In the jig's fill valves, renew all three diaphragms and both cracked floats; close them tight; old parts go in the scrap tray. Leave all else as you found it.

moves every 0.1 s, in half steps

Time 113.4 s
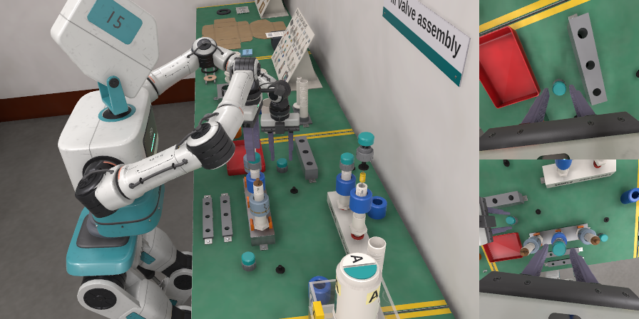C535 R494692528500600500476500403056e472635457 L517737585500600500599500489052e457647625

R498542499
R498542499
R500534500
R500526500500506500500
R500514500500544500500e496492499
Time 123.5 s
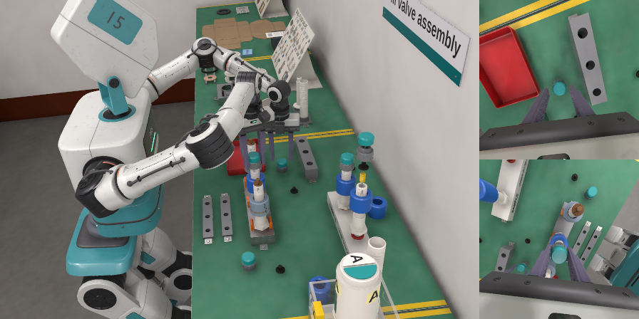C535 R493701528500600500409500459039e472634456 L517737585500600500599500489052e457648625

R500500500500392500500
R500500500500394500500
R500500500500394500500
R500500500500392500500e506514499
R500500500500392500500
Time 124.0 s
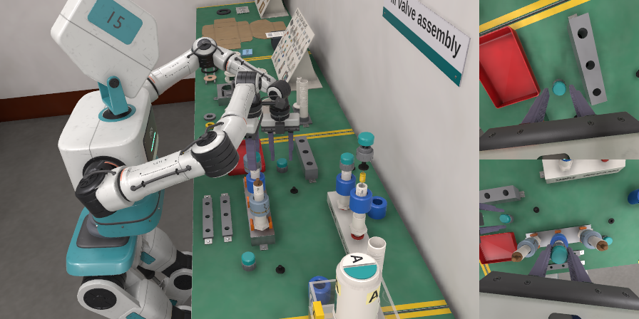C535 R493701528500600500489500401039e474639456 L517737585500600500599500489052e457648625

R500500500500392500500
R500500500500392500500
R500500500500392500500
R500500500500392500500e503510502
R499500502500400500511
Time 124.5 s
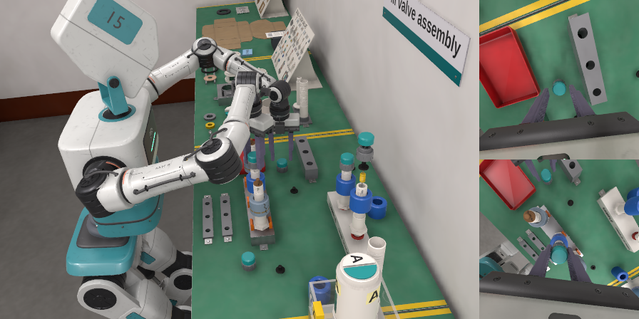C535 R493701528500600500579500439039e476644456 L517737585500600500599500489052e457648625

R499500502500440500500
R500500500500480500500
R500500500500496500500
hold
hold
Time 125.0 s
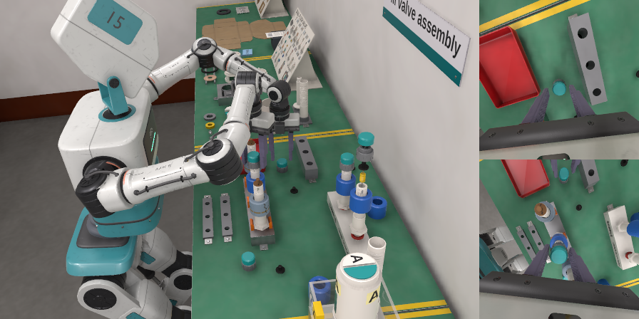C535 R493701528500600500589500455050e476645456 L517737585500600500599500489052e457648625

R500500500500508500500
R500500500500546500500
R500500500500588500500
R500500500500604500500
R500500500500606500500e493478500
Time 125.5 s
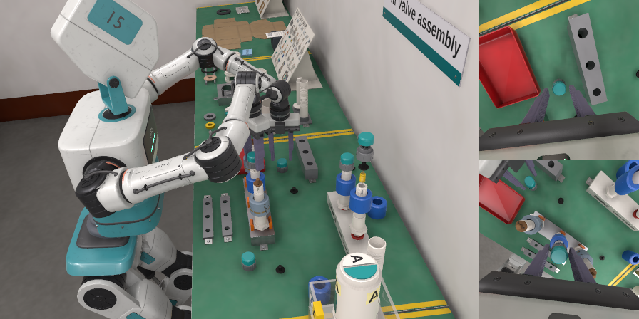C535 R493701528500600500543500410050e475643456 L517737585500600500599500489052e457648625

R500500500500608500500
R500500500500608500500
R500500500500608500500
R500500500502608501500
R500500500500606500500
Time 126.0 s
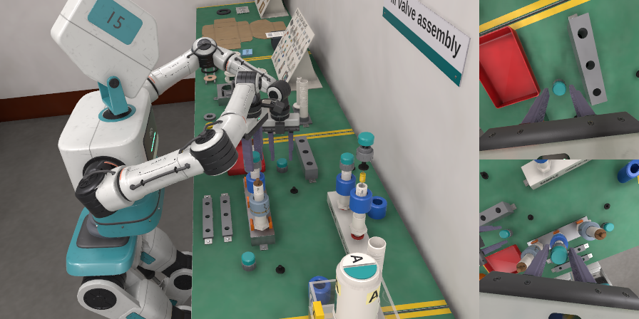C535 R494701528500600500444500417050e474638456 L517737585500600500599500489052e457648625

R500500500500606500500e490476500
R499500502501608498500
R500498500501608498500
R500500500500606500500
R500500500502606501500e488476504
